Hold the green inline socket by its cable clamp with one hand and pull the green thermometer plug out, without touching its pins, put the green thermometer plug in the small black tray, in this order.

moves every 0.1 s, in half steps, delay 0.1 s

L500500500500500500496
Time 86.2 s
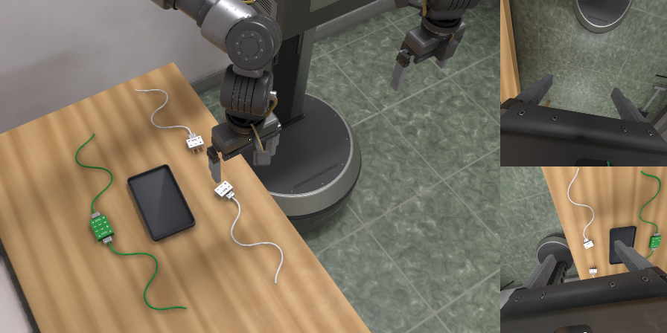C557 R508728397500600500415500447110e463644438 L596715444500600500585500553110e618628509

R493502501 L500500500500496500500
R482508499500500500491 L501500502500488500487
R458518498 L501500502500480500500
R432528495499500498492 L500500500500472500492
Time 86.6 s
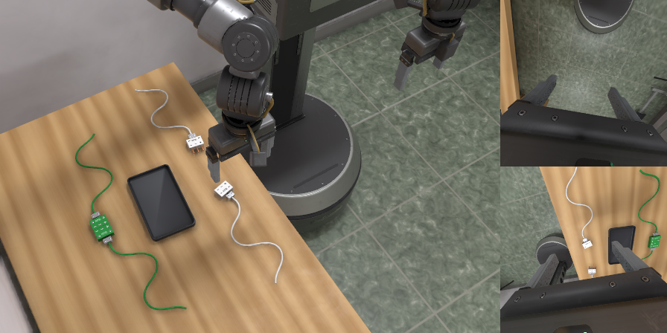C557 R506729397500600500415500447101e462644438 L596715444500600500582500557097e618628509

R411536494e439532520 L497500500500466500500
R401542492497502500492e440532524 L497498500500464500491
R397542492e443532528 L498498501500464500500
R397542492497500500491e444536529 L503500500500464500492
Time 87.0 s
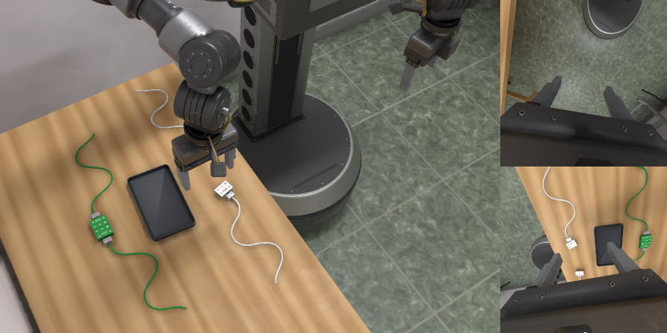C557 R489737395501600499415501448085e451650441 L596715444500600500567500574080e619629508

R397542492497500500500e448534528 L501500502500464500500
R397542492497502500492e451536526 L500500500500466500492
R394542492 L500500500500464500500
R394544492498500501492 L500500500500464500491
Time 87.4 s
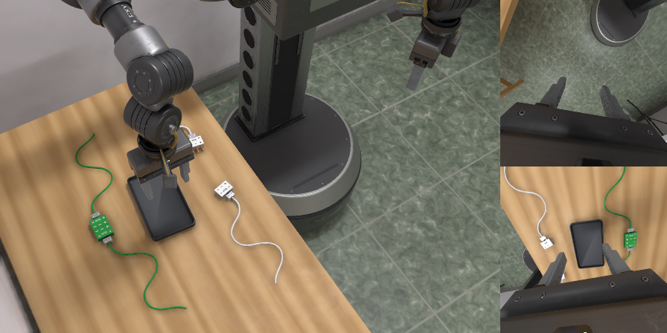C557 R469745393503600498415501448068e440658447 L596715444500600500547500588064e621630507

R394544492498500501500 L501500502500464500500
R395542494497502502492 L501500502500466500492
R394542492496502501500 L500500500500464500500
R397542492 L500500500500464500491
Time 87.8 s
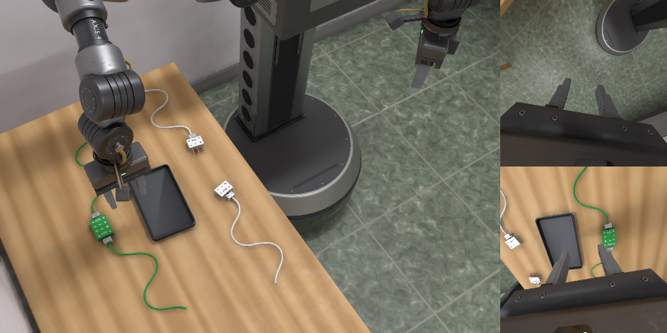C557 R448754391503600497414501448052e433665450 L596715444500600500524500597047e622631506

R413552493 L500500500500464500500
R442562495 L500500500500466500496
R469560496 L500500500500470500500
R489546499498500501497 L503500500500476500500
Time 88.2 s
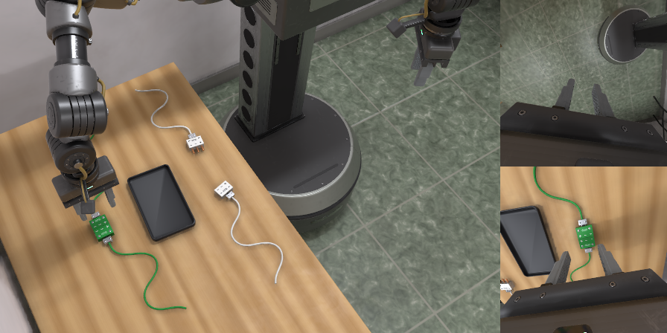C557 R433765390503600496414501448052e429672451 L596715444500600500500500600034e624632505

R499526498498500501497 L501500502500484500500
R500512500
R502504499
hold
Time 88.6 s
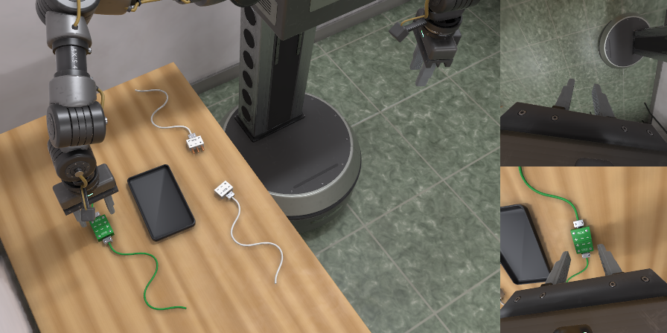C557 R432770390502600495414500448052e428676450 L596715444500600500490500600034e624632505

R500500500500500500497
hold
hold
hold
hold
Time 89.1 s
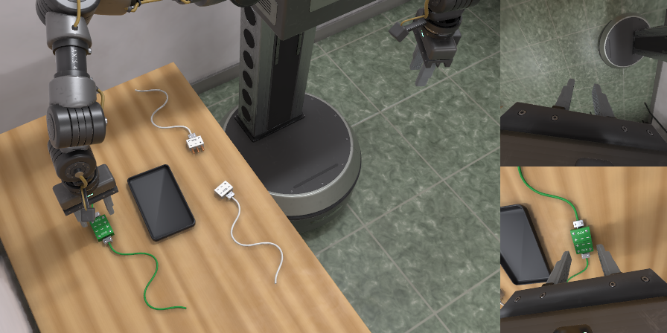C557 R432771390502600496414500448049e428676450 L596715444500600500491500600034e624632505

R500508500
R500516500500502500500
R501522502
R500522500
R500522500
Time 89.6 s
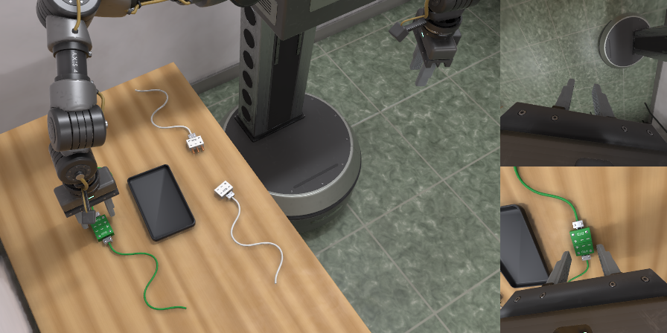C557 R432773390502600496414500449049e428678449 L596715444500600500491500600034e624632505

R500518500
R501512502
hold
hold
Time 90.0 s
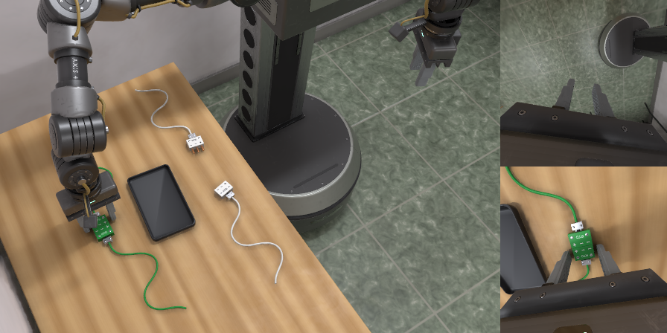C557 R432777389502600496414500449049e428681449 L596715444500600500491500600034e624632505

R500498500500500500460
R500498500500500500460
R500500500500500500460
R500500500500500500490
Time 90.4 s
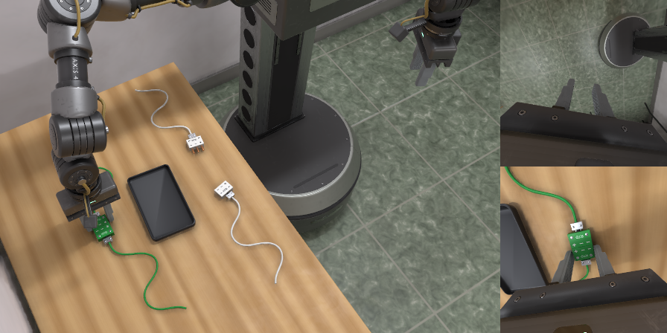C557 R432777389502600496414500449035e428681449 L596715444500600500491500600034e624632505

R500500500500500500490
R500500500500500500490
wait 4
R504488502500498500500 L496498498500500503500
R507470502500494500500 L490498497499500506500
R512440506500488500500e509452511 L481496495499500511500
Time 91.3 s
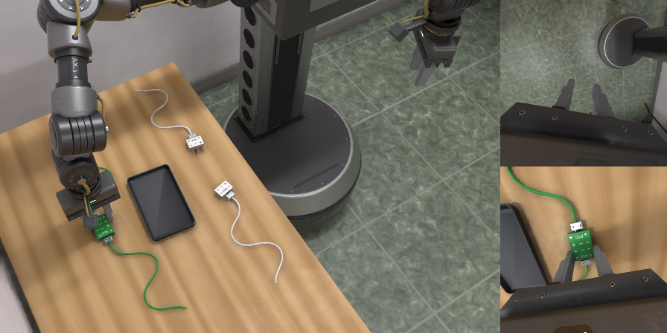C557 R433776390503600496414500448035e428680449 L595715444499600500491500600034e624632504

R518416506500482500500 L471494492498500517500
R522398508500478500500 L463492489497500522500
R523390510500476500500 L454492488498500527500
R523388510500476500500 L450492486500500528500
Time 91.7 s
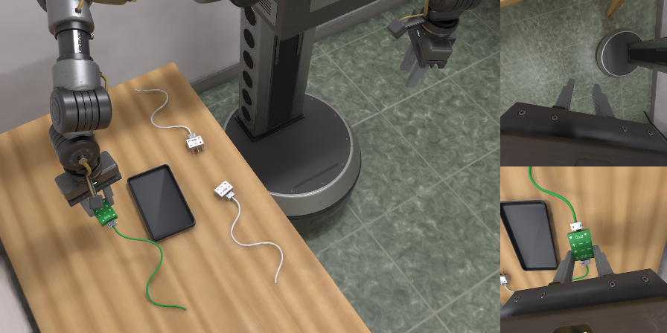C557 R436759391503600496421500438035e430669452 L589714442487599498491500600034e628634503

R525390509502476499500 L448490485498500530500
R526392510502476499500 L448490485498500530500
R529394510502474499500 L448490485498500530500
R537404514500474500500 L449488484498500530500
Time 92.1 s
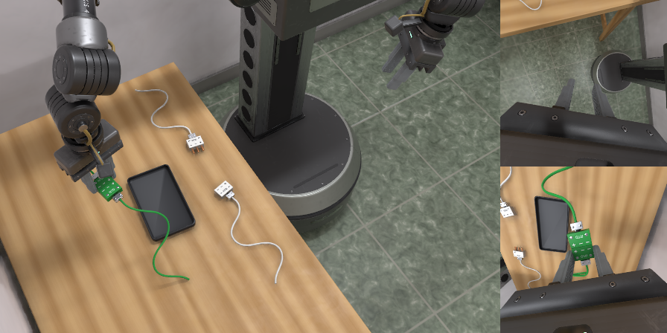C557 R441738393504600497433500426035e435655456 L578712439468595498491499600034e635639500

R545418518500474500500 L448488485495500529500
R558436525500474500500 L448488485495500529500
R566450529500474500500 L448488485498500530500
R580466533500474500500e519466523 L449488484498500530500
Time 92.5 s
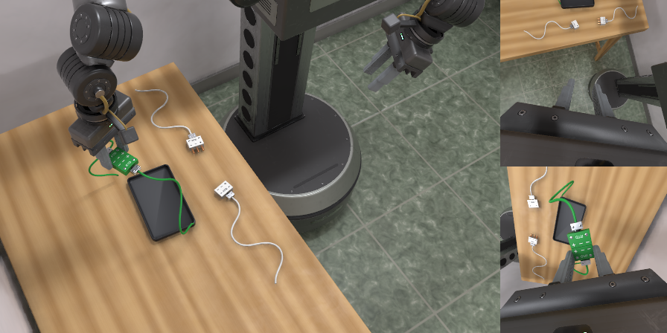C557 R450722397504600497447500415035e441644461 L568710436450586495491500600034e640646496

R590480536502472499500 L449488484498500530500
R601490540502472499500 L449488484496500531500
R605496542502472499500 L450486486498500530500
R607500545500472497500 L450486486498500530500
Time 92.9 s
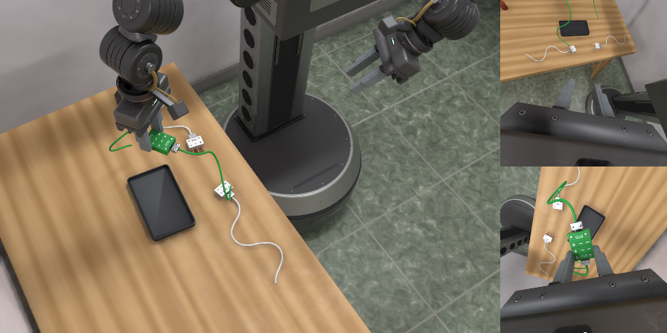C557 R468718404504600498464499407035e444639465 L558708432434575494491500600034e644655491

R607502545500472497500 L449486484498498530500
R607500545500472497500 L449492487497498528500
R609500544502472499500 L449498487496500524500
R609500544502470499500e528492470 L450512491498500517500
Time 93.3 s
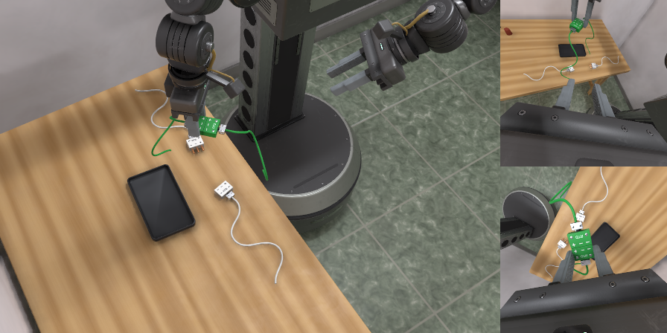C557 R489718414505600499483500401035e446636464 L548705429421561492490500600034e646664487

R608500542502472499500e531494465 L451524493499500511500
R601500540500474497500e530498461 L453534496
R591500537500476497500e533498461 L458534495
R568500528500482497500e526498472 L470526498
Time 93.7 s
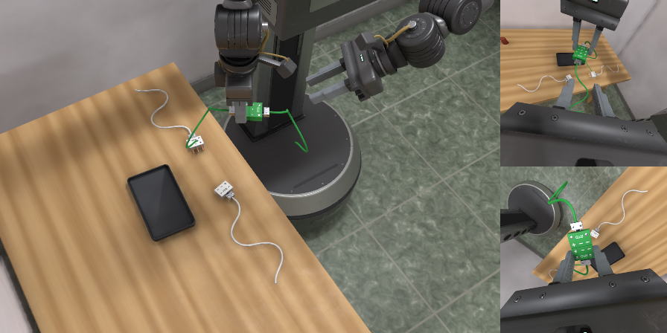C557 R509718422504600500502500400035e453634459 L538710428417555492491500600034e642672483

R545500518502488499500 L482518499
R523500510 L490508500
R512498506 L496504501
hold
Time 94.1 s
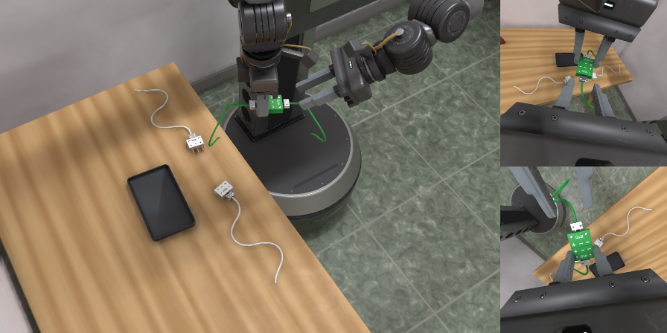C557 R517719426504600501509500400035e458633455 L535713427417555492491500600034e638674481

R503500500
hold
hold
R500498500
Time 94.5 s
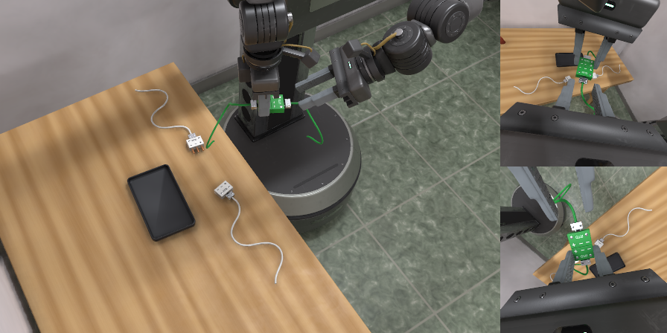C557 R517719426505600501509500400035e459633455 L535714427417555492491500600034e638674481

hold
hold
hold
R500498500
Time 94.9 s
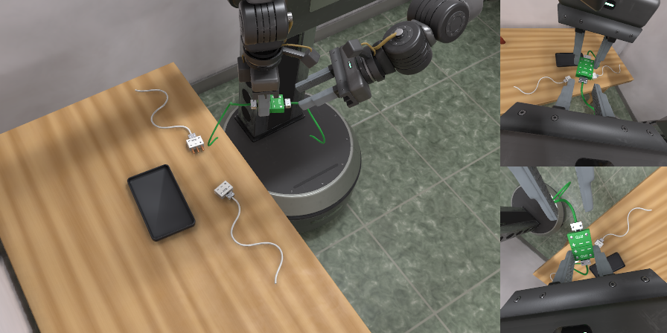C557 R517718426505600501509500400035e459633455 L535714427417555492491500600034e638674481

hold
hold
hold
hold
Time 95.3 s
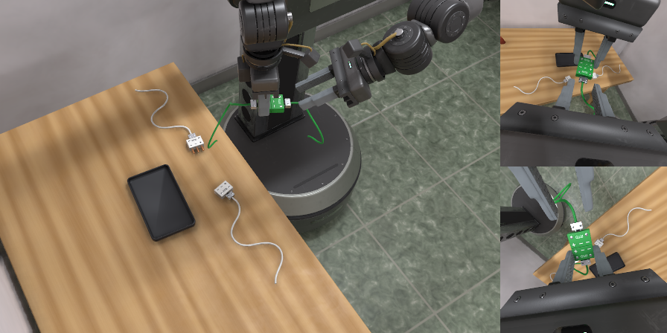C557 R517718426505600501509500400035e458633455 L535714427417555492491500600034e638674481

hold
L493504501
L486508498
L479514499
L478514497
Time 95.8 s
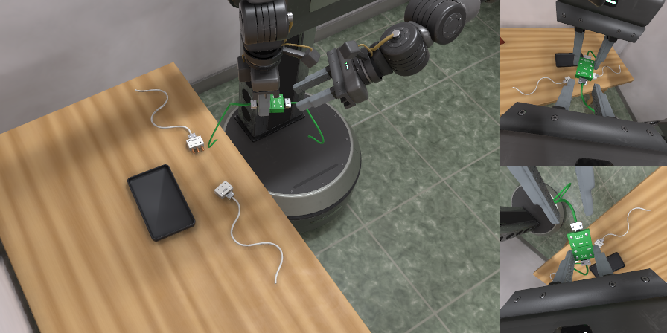C557 R517718426505600501509500400035e458633455 L533715427417555492491500600034e637675480

L480514498
L484510500
L490508500
hold
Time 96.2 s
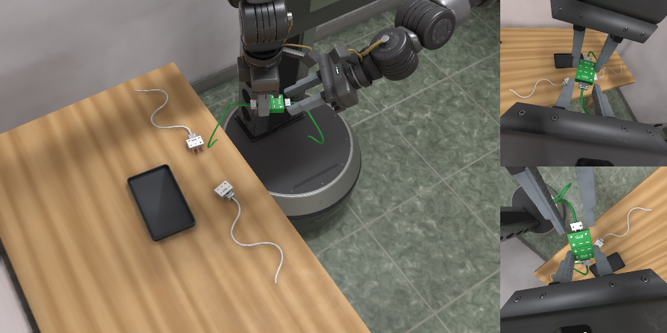C557 R517718426505600501509500400035e458633455 L529717427417555492491500600034e634676479

hold
L501498502500500500466
hold
L500500500
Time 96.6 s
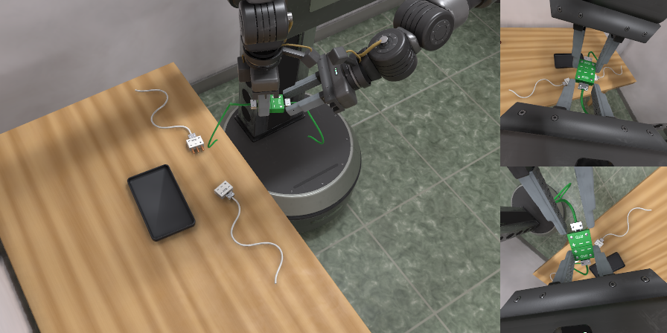C557 R517718426505600501509500400035e459633455 L529717427417555492491500600024e633677479

hold
hold
hold
R491498502
R483498501
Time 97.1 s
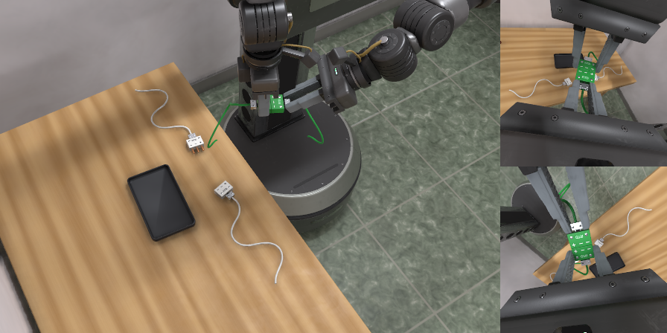C557 R517718426504600501509500400035e459633455 L529718426417555492491500600017e633677479

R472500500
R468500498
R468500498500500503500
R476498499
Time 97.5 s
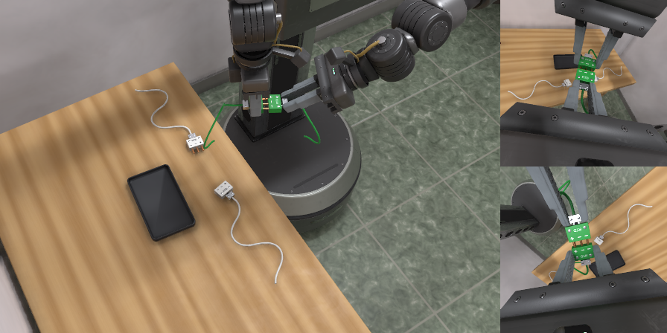C557 R512718425505600501509500400035e455634456 L528718426417555492491500600017e633677479

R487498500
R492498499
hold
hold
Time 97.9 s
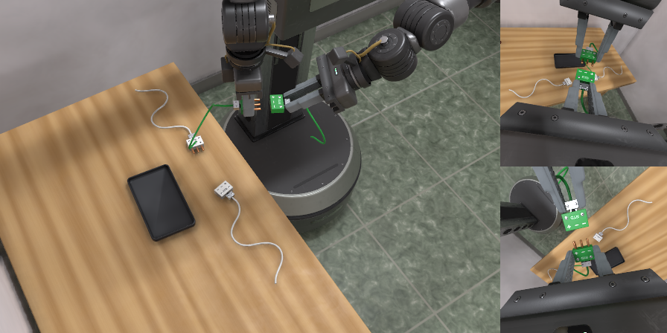C557 R510718425505600501510500400035e453635457 L529718426417555492491500600017e633677479

hold
R501500502
hold
hold
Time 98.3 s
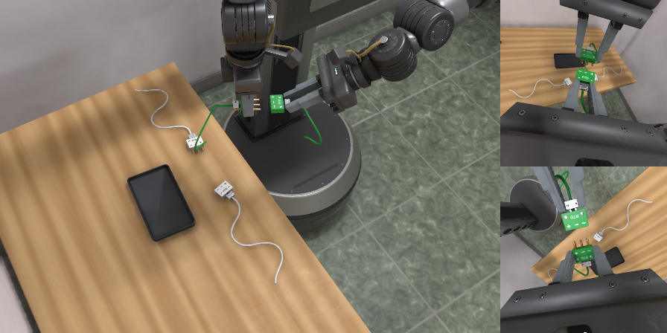C557 R510718425505600501510500400035e452635457 L529718426417555492491500600017e633677479

hold
hold
hold
hold
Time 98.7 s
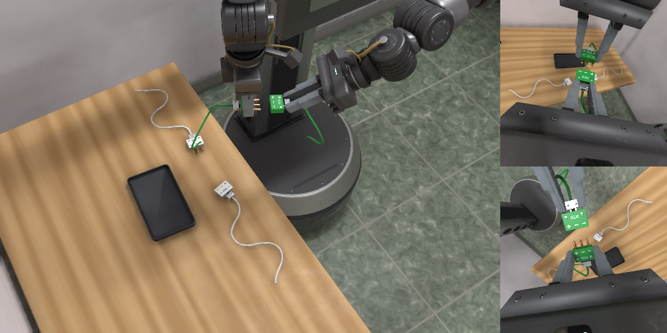C557 R510718425505600501510500400035e452635457 L529718426417555492491500600017e633677479

hold
hold
hold
hold
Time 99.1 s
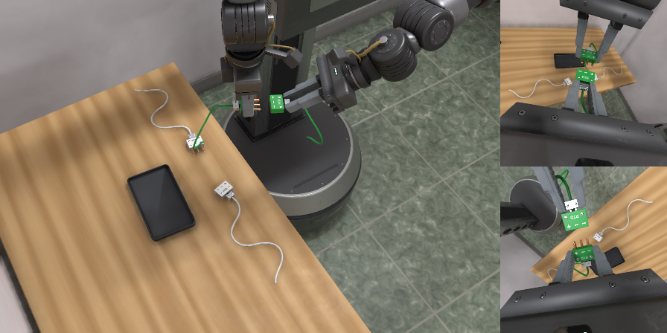C557 R510718425505600501510500400035e452635457 L529718426417555492491500600017e633677479

hold
R497500500
R488500494500504500500
R473498488500510500500
R448498480500518500500
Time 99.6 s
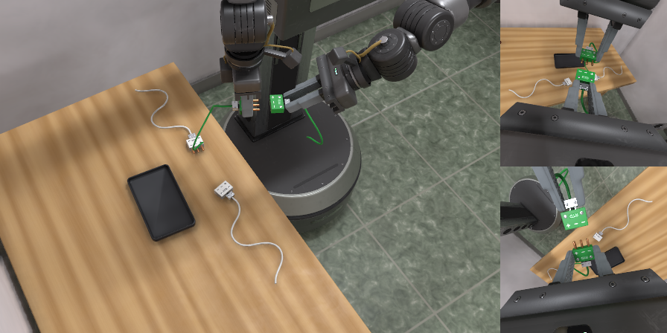C557 R509718425505600501509500400035e452636457 L529718426417555492491500600017e633677479

R424500471500526500500
R409500465500532500500e463518527
R399500460501534502500e474506531
R395498458501536502500e481502531
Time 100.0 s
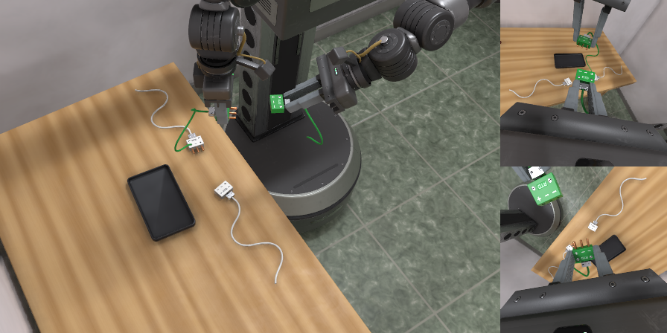C557 R496718419506600500493501400035e445640461 L529718426417555492490500600017e633677479

R397500457501536502500e493492526
R401504459500536503500e497494518
R408510461500534503500e494502505
R423522464500532503500
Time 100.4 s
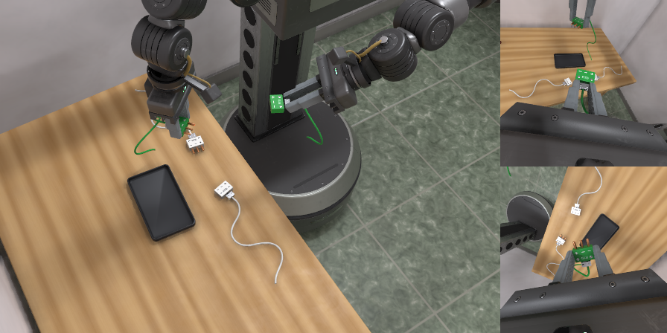C557 R476719410506600500469502405035e442640466 L529718426417555492490500600017e633677479

R437536463500530500500
R460554466498528501500
R475568469498524501500
R494582474500522503500
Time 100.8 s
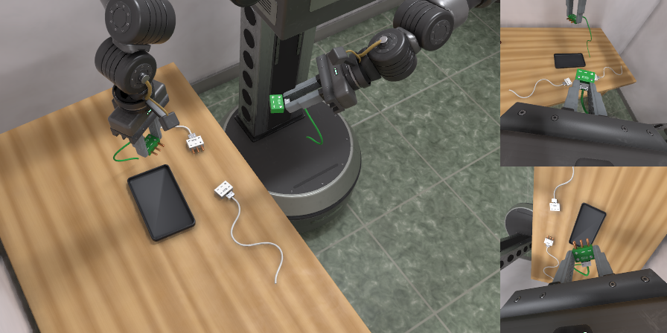C557 R463725403506600499450502413035e439645462 L529718426417555492491500600017e633677479

R509592475500520500500
R520602477500518500500
R521604475500518500500
R523608477500518500500
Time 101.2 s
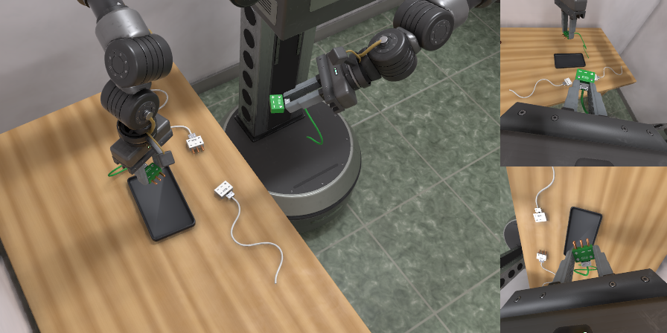C557 R464743398505600499439502421035e436656453 L529718426417555492490500600017e633677479

R524604479497516500500
R519592482497514500500
R514576486500510500500
R509560493500506500500
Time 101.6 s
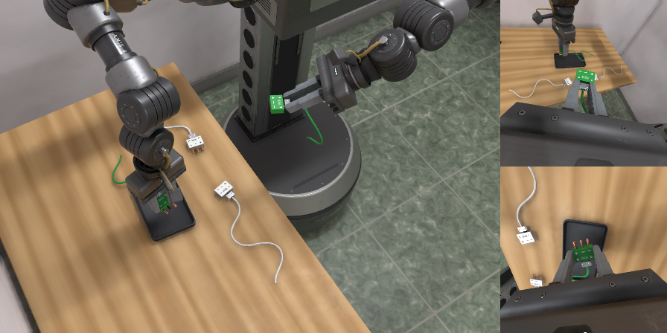C557 R468764394505600498430502429035e436669444 L529718426417555492490500600017e633677479

R506546498
R503532500
R500520500
R500510500
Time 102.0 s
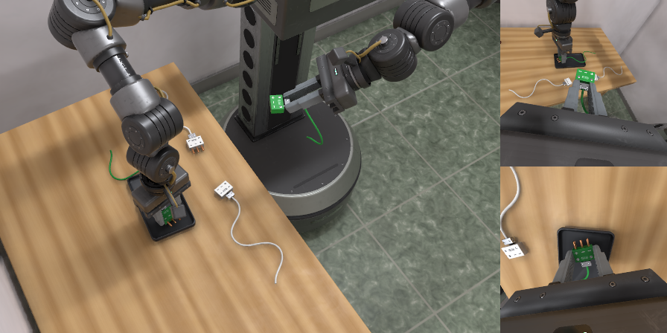C557 R469774393504600498428502431035e436676440 L529718426417555492491500600017e633677479

hold
hold
hold
R498498501500500500512
hold
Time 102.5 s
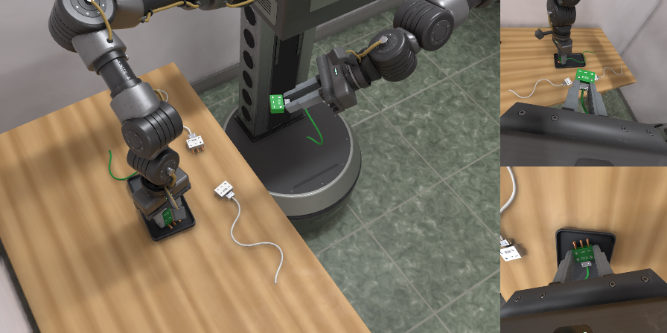C557 R469775393505600498428502430035e436677440 L529718426417555492491500600017e633677479

hold
R501500502
R501492502
R501476502
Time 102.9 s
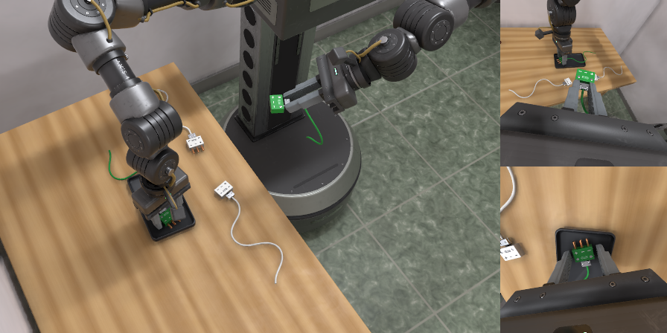C557 R469775393505600498428502430047e436677440 L529718426417555492491500600017e633677479

R505454503500496500500e504466512
R513432510500490500500e506450518
R529420523500482500503e507442522
R548416538500470500500
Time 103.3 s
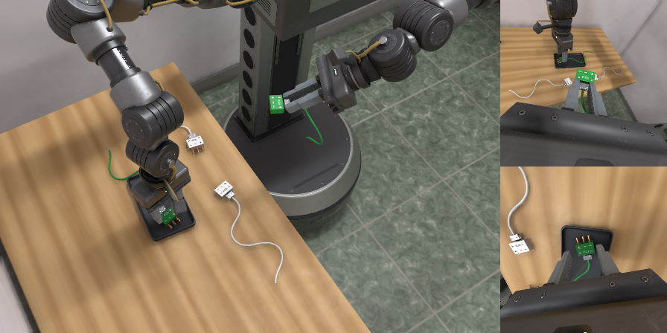C557 R470768393505600498430502428047e437671442 L529718426417555492491500600017e633677479

R561422548500462500500
R565426550500460500500
R565426550500458500500
R565426550500458500500
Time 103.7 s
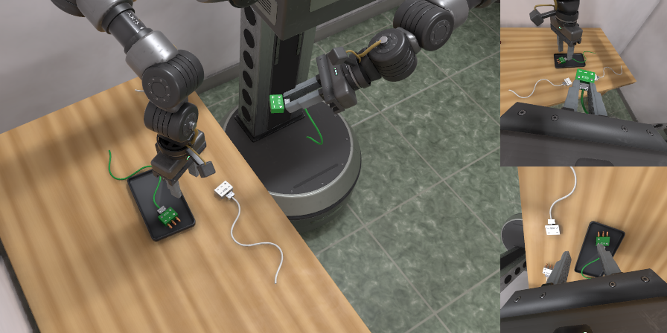C557 R481752402505600498448501414050e439660446 L529718426417555492491500600017e633677479

R567424552500458500503
R567424552500458500500 L501498502
R568424551500458500500
R568426551500458500500
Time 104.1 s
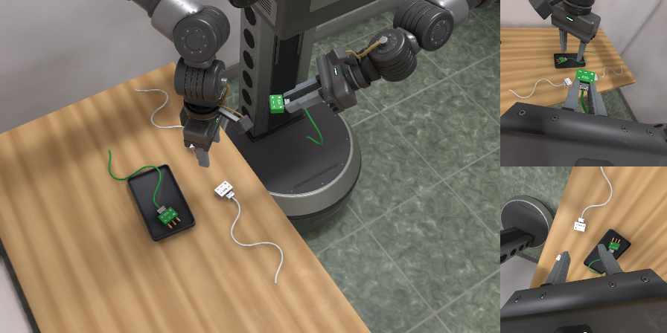C557 R493737412505600499475500403053e444648451 L529718426417555492491500600017e633677479

R567428549502460499500
R566434547502462499500
R565448537502470499503
R570470524502482499500e541476490
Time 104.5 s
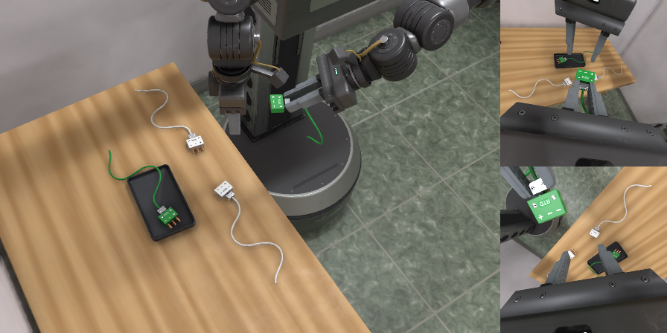C557 R506723422504600500501500400053e451637457 L529717427417555492491500600017e633677479

R566488512e536492471
R553498506502498499500e528502468
R540500502e520504471
R532500502e517506474
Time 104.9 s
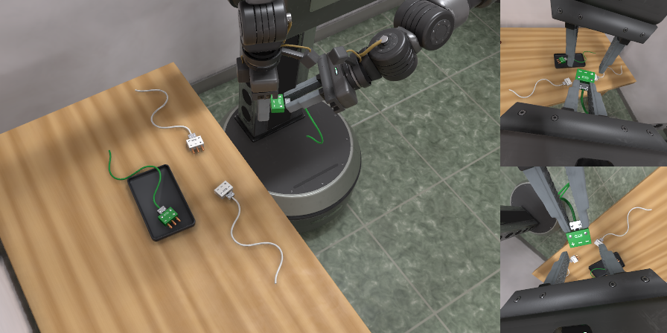C557 R518719426504600500509500400056e459633454 L529718426417555492490500600017e633677479

R525500503e513504482
Re505504491
hold
hold
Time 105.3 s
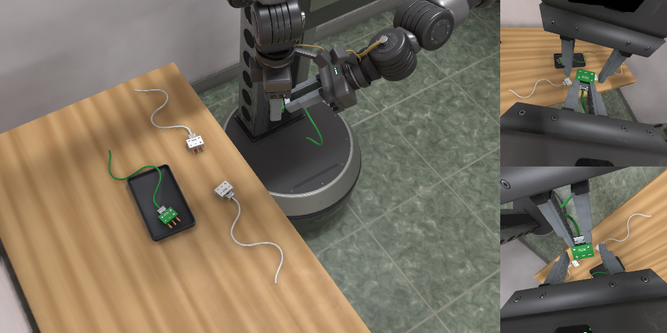C557 R523719426505600501510500400056e462634450 L529718427417555492491500600017e633677479

R498500501500500500460
R501500502500500500460
R501500502500500500460
R500500500500500500460
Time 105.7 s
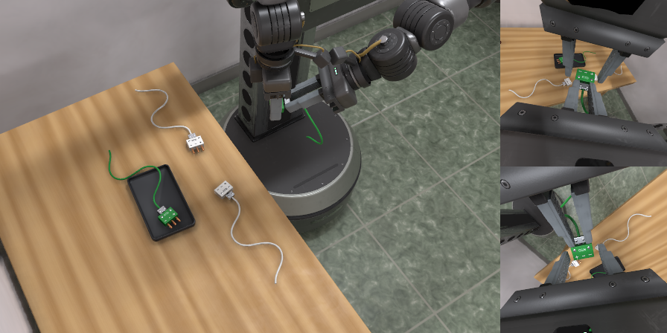C557 R523719426505600501509500400046e461634450 L529718427417555492491500600017e633677479

R500500500500500500464
hold
hold
hold
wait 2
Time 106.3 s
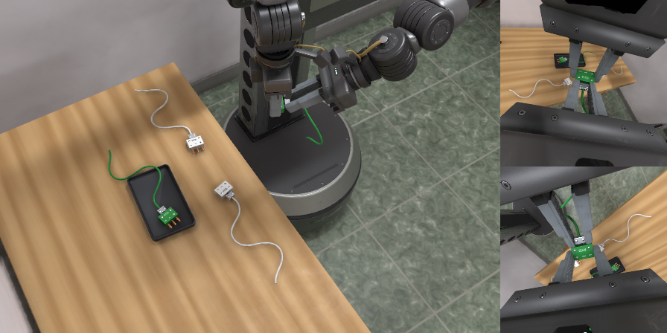C557 R523719426505600501510500400035e461634450 L529718426417555492490500600017e633677479

L500500500500500500517
hold
hold
hold
hold
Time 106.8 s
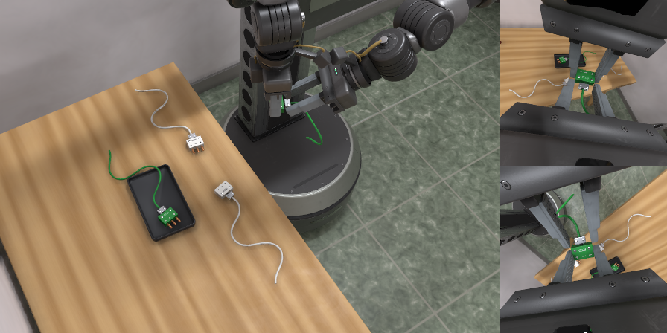C557 R523719426505600501510500400035e461634450 L529718426417555492490500600034e633677479

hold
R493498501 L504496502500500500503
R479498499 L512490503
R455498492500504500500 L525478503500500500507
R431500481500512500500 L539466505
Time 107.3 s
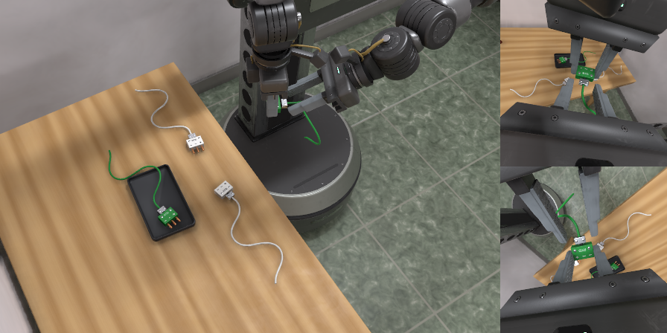C557 R520719426505600501509500400035e460635450 L530716427417555492490500600043e634676479

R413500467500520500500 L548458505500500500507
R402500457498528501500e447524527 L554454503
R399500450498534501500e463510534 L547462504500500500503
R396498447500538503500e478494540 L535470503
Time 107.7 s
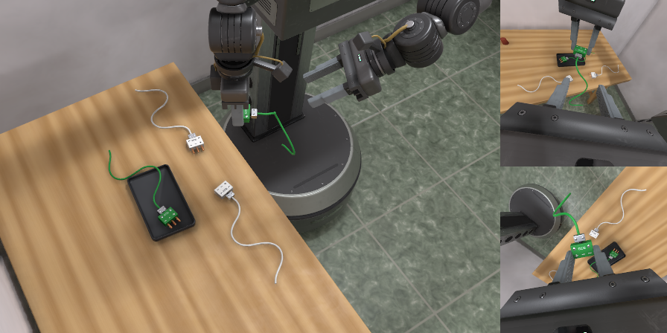C557 R503719419506600500495500400035e449640454 L540708428417555492490500600054e641672482

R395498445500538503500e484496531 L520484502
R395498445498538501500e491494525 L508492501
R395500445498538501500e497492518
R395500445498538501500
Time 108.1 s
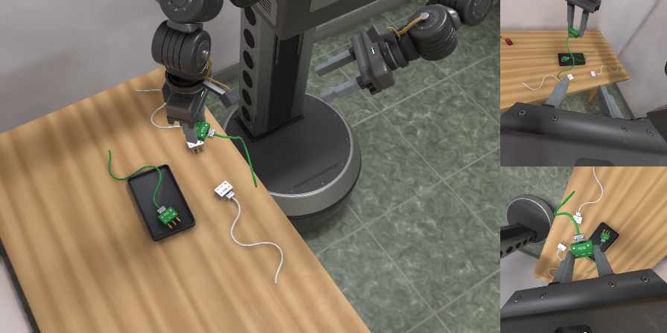C557 R483719408506600499470501405035e445640460 L544705428417555492490500600054e645669484

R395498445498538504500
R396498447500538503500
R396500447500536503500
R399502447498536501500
